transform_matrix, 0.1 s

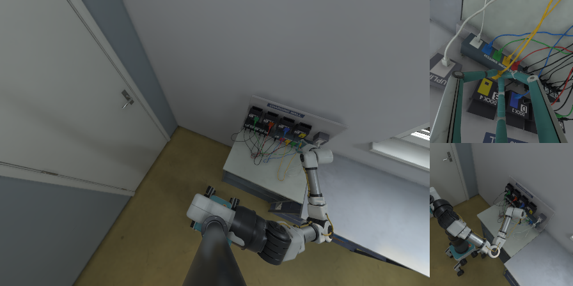R 677 -365 976, 58 11 -81, -11 99 5, 4, tips 0 -16 197, 2 4 199, -5 3 200. Base. Camera 37 15 1940, 38 18 -91, 41 -91 -1
matrix: -0.807 -0.115 0.579 0.677 -0.063 0.992 0.109 -0.365 -0.587 0.052 -0.808 0.976; gripper: 0.004; thumb: 0.000 -0.016 0.197; index: 0.002 0.004 0.199; middle: -0.005 0.003 0.200
base: 0.000 0.000 0.000

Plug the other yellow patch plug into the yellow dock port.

matrix: -0.803 -0.115 0.584 0.686 -0.060 0.992 0.113 -0.363 -0.593 0.056 -0.804 0.975; gripper: 0.056; thumb: 0.000 0.013 0.185; index: -0.039 -0.022 0.171; middle: 0.039 -0.022 0.171
base: 0.000 0.000 0.001
